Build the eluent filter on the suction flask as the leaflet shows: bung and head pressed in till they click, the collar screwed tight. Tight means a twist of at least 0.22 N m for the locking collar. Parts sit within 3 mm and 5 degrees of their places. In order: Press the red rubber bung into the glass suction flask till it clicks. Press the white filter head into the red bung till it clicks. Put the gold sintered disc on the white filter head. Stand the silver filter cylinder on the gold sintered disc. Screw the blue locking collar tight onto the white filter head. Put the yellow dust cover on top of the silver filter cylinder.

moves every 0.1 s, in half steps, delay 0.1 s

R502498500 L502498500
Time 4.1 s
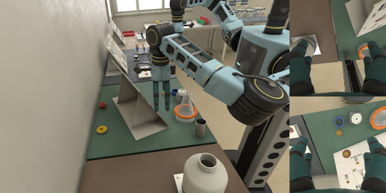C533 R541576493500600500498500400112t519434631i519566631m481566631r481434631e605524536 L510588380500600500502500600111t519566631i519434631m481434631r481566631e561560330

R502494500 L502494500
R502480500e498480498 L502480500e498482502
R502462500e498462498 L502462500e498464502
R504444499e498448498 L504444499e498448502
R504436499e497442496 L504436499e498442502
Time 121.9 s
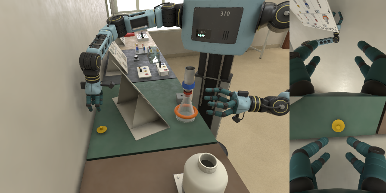C533 R436619409488599500507501400035t519475631i519525631m481525631r481475631e463544481 L557596382402500520480500402076t519546631i519454631m481453631r481546631e677559381

R492600499
R494582499
R496566499
R498542500
hold
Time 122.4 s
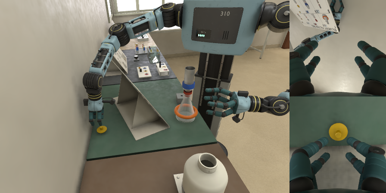C533 R433639409488599499509500400035t519475631i519525631m481525631r481475631e465552475 L557596382402500520480500402076t519546631i519454631m481453631r481546631e677559381

hold
hold
R502500500
hold
hold
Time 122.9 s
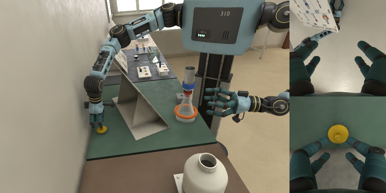C533 R433642409487599499509500400035t519475631i519525631m481525631r481475631e466554474 L557596382402500520480500402076t519546631i519454631m481453631r481546631e677559381

R494512499499500504500e504502485
R488526498499500506500
R488532498499500508500
R494530499
R498520500
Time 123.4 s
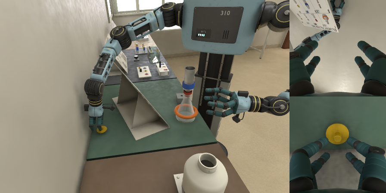C533 R431646408484599498509500400035t519475631i519525631m481525631r481475631e467555471 L557597382402500520480500402076t519546631i519454631m481453631r481546631e677559381

hold
hold
hold
R502498502500500502500
hold
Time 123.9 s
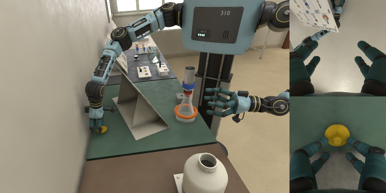C533 R431648408483599498509500400035t519475631i519525631m481525631r481475631e468556470 L557596382402500521479500402076t519546631i519454631m481453631r481546631e677559381

hold
hold
Rt500512500i500488500m500487500r500512500
hold
Rt500512500i500488500m500488500r500512500
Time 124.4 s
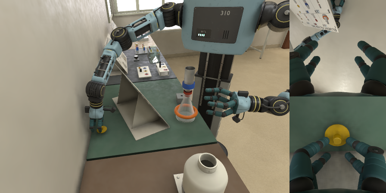C533 R431648408483598498509500400025t519480631i519521631m481520632r481479631e468556470 L557596382402500521479500402076t519546631i519454631m481453631r481546631e677559381

Rt500505498i500493498m500493497r500507498
Rt500514494i500480491m500480490r500520491
Rt500522488i500467480m500468480r500531481
Rt500525486i500464476m500469479r500531479
Ri500464476
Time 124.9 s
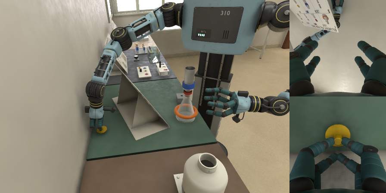C533 R431648408483598498509500400010t519488630i519513631m481505627r481494628e468556470 L557596382402500521479500402076t519546631i519454631m481453631r481546631e677559381

R502486502t500523487m500474481r500527481
R504462501t500523488m500474482
R508432503
R513402504
R517380504
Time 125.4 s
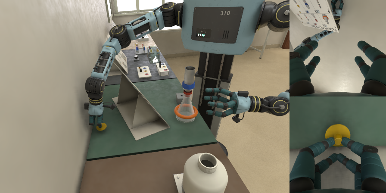C533 R432643408482598498509500400009t519488630i519513630m481504627r481494628e466554473 L557597382402500521479500402076t519546631i519454631m481453631r481546631e677559381

R521366503
R523362505e485446538
R523360505e488446532
R525362505502504498500e492448525
R529362506502506498500
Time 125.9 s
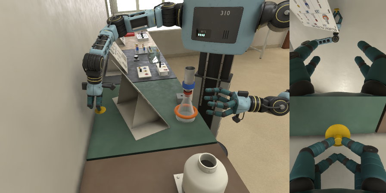C533 R436614409482598498509499400009t519488630i519513630m481504627r481494628e462543482 L557596382402500521479500402076t519546631i519454631m481453631r481546631e677559381

R540364508502508498500
R552368511500510500500
R569378514502510500500
R581386517502512500500
R596400519502510500500t500522489r500526482
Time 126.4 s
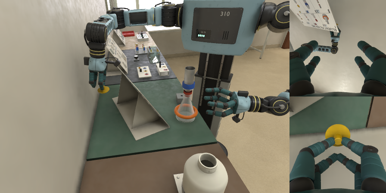C533 R446587410482598498503499400009t519489630i519513630m481504627r481494628e462535487 L557596382402500521479500402076t519546631i519454631m481453631r481546631e677560381

R608414523502510500500
R619430525502510498500
R627446528502510498500
R632460530502512498500e501480482
R636470529502512498500i500465477m500475483
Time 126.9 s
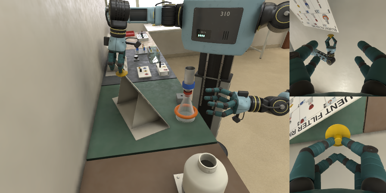C533 R469572415482598500496499400009t519488630i519513630m481504627r481494628e462530489 L557596382402500521479500402076t519546631i519454631m481453631r481546631e677560381

R637480529502510498500
R638486531502510498500
R638490531502510498500
R638492531502510498500e510476432
R638496531502510498500t499521489m500476483r500525483e515462425
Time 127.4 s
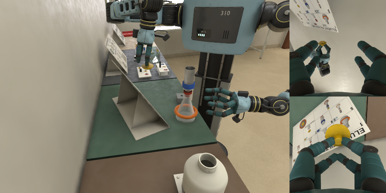C533 R497568420482598501488499401009t519488630i519513630m481504627r481494628e462527481 L557597382402500521479500402076t519546631i519454631m481453631r481546631e677559381

R632498530502510498500e523456420
R625502528502510498500
R619506527502510498500
R617508528500508498500
R615510526499508496500
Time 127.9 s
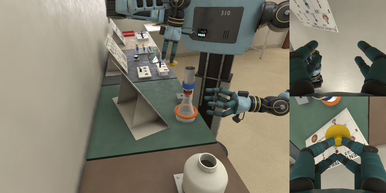C533 R523568426481598503481499402009t518488630i519513630m481504627r481494628e467520464 L557597382402500521479500402076t519546631i519454631m481453631r481546631e677559381

R605512525499508496500
R590514523
R565512519502504498500
R538506513
hold
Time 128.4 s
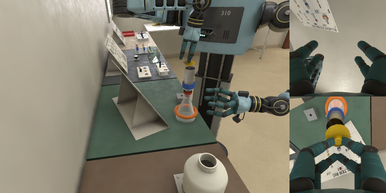C533 R542570429482598504477499403009t518488630i519513630m481504627r481494628e477516447 L557597382402500520480500402076t519546631i519454631m481453631r481546631e677559381

R505500503500502498500
hold
hold
R501512504497500496500
R501524506497500494500
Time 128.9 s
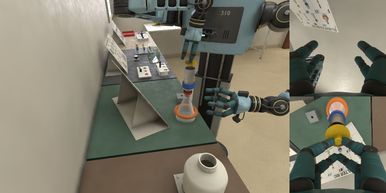C533 R543571430483598504476500403009t518488630i519513630m481504627r481494628e479516445 L557596382402500521479500402076t519546631i519454631m481453631r481546631e677559381

R499530506
R499528506
R499522504t501521490i499464476m500475483r500526483
R501518504
R501512504
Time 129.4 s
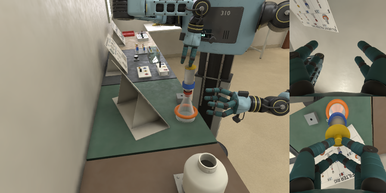C533 R543576430485599503476499403009t518488630i519513630m481504627r481494628e477519445 L557596382402500520480500402076t519546631i519454631m481453631r481546631e677559381

Ri499465476
Rt500521490i499466478m500476484r500525484
hold
Rt500520490i499467478m500477484r500524484
Ri499467479m500477485
Rt500510496i499482491m500488493r500513493
R500500502t500501500i500500501m500499500r500500501
Rt500498500i500502500m500502500r500498500
Rt500496500i500504500m500504500r500496500
R498500502t500489500i500510499m500513501r500488500
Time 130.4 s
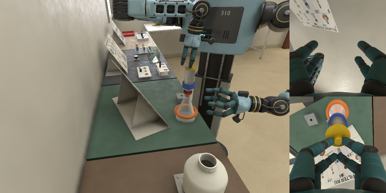C533 R544577430485599503476499403012t519486631i519515631m481506628r481492629e477519445 L557596382402500521479500402076t519546631i519454631m481453631r481546631e677559381

Rt500475500i500524500m500526503r500475502
R498486502t500479500i500521500m500527503r500474502
R500462502i500514500m500521501
R495438491t500496500m500512500r500489500
R487420467r500495500
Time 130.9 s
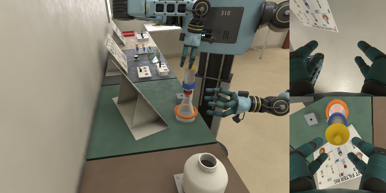C533 R543575430485599503476499403057t519463631i519536631m481532631r481467631e477519446 L557596382402500521479500402076t519546631i519454631m481453631r481546631e677559381

R473420437e500470514
R463436410e504466512
R459458401e507466507
R463476410
R473488435
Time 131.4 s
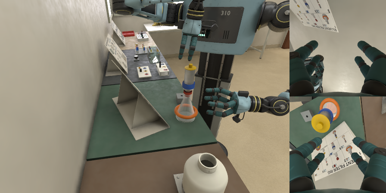C533 R538561417486599503476500403060t519462631i519538631m481538631r481463631e478512448 L557596382402500520480500402076t519546631i519454631m481453631r481546631e677559381

R483496466
R492498487
hold
hold
hold
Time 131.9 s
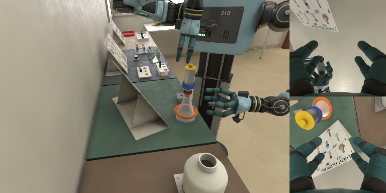C533 R535560408485599503476500403060t519462631i519538631m481538631r481463631e478511447 L557596382402500520480500402076t519546631i519454631m481453631r481546631e677559381

hold
hold
hold
hold
hold
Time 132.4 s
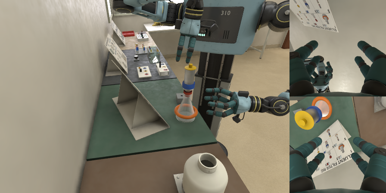C533 R535560408485599503476499403060t519462631i519538631m481538631r481463631e479511447 L557597382402500521479500402076t519546631i519454631m481453631r481546631e677559381

hold
hold
hold
hold
hold
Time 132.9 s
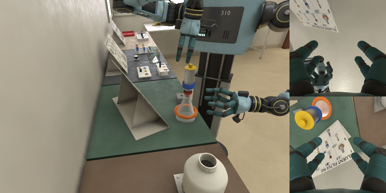C533 R535560408485599503476499403060t519462631i519538631m481538631r481463631e479511447 L557596382402500521479500402076t519546631i519454631m481453631r481546631e677559381

done
